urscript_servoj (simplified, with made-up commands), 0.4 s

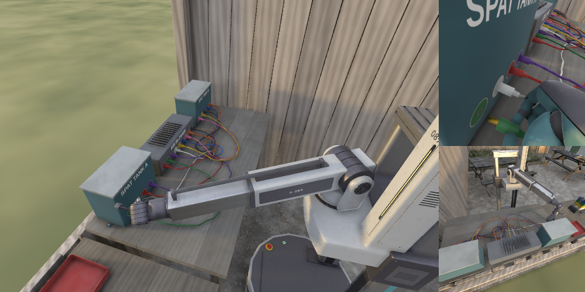R joints -21 81 256 -39 -77 130, 820 164 37, 41 7 -91, -4 -99 -10, 0, tips 18 35 104, 18 60 104, 7 32 69, -7 29 63, -17 31 55. Torso joints 662. Base. Camera 373 675 902, 16 -77 -62, -98 -21 2
servoj([-0.3653, 1.4107, 0.256, -0.6769, -1.3523, 2.2726])
rq_move(255)
set_thumb([0.018, 0.035, 0.104])
set_index([0.018, 0.060, 0.104])
set_middle([0.007, 0.032, 0.069])
set_ring([-0.007, 0.029, 0.063])
set_little([-0.017, 0.031, 0.055])
set_torso([0.662])
set_base([0.000, 0.000, 0.0000])

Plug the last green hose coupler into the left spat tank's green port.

servoj([-0.3605, 1.4171, 0.270, -0.6730, -1.3862, 2.2785])
set_thumb([0.018, 0.044, 0.098])
set_index([0.020, 0.049, 0.098])
set_middle([0.007, 0.033, 0.069])
set_ring([-0.008, 0.029, 0.063])
set_little([-0.016, 0.031, 0.056])
set_base([0.000, 0.000, -0.0001])
